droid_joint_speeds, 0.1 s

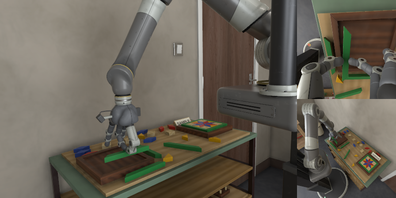R joints -56 40 1 112 -11 33 41, 340 417 886, 2 -1 -100, 99 16 1, 12, tips 0 -20 158, 30 111 168, 0 15 160, -30 110 167. Torso joints 829. Base. Camera -400 635 1182, 91 -39 -14, -40 -92 -5

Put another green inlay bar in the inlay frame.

[-0.08, 0.11, 0.04, -0.10, -0.06, -0.01, -0.05, 1.00, 0.000, 0.000, 0.000, 0.000, 0.000, 0.000, 0.000, 0.000, 0.000, 0.000, 0.000, 0.000, 0.001, 0.000, 0.000, 0.00]
